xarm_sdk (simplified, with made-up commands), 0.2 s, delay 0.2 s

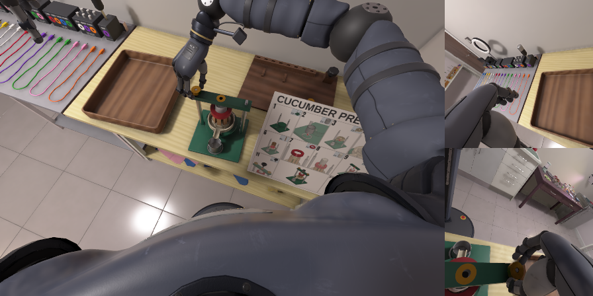R 508 -14 211, 0 0 -100, -56 83 0, 30, tips 15 24 125, 24 70 126, 6 69 126, -10 40 66, -22 39 60. L 552 269 430, 1 0 -100, -97 -26 -1, 96, tips 15 12 123, 21 -106 124, 4 -106 125, -13 -107 122, -28 -104 102. Base. Head -12 66. Camera 108 -12 653, 40 -8 -91, -21 -98 0
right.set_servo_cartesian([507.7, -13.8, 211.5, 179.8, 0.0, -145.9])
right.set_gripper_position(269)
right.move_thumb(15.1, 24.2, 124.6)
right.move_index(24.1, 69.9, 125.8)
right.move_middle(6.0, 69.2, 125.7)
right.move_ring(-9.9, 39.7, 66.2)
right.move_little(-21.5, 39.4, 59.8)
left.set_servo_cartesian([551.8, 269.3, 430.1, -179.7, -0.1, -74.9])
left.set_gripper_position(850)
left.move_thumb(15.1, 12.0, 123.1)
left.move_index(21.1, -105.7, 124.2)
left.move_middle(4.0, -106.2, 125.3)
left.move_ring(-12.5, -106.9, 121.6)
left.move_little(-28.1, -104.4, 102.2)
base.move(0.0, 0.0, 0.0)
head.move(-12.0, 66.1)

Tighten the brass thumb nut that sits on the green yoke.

right.set_servo_cartesian([507.9, -14.1, 211.4, 179.9, -0.1, -121.7])
right.set_gripper_position(73)
right.move_thumb(15.5, 37.1, 121.9)
right.move_index(23.2, 59.1, 124.6)
right.move_middle(6.0, 59.6, 123.9)
right.move_ring(-9.9, 40.2, 64.2)
right.move_little(-21.5, 39.4, 57.8)
left.set_servo_cartesian([551.8, 269.2, 430.1, -179.7, -0.1, -74.9])
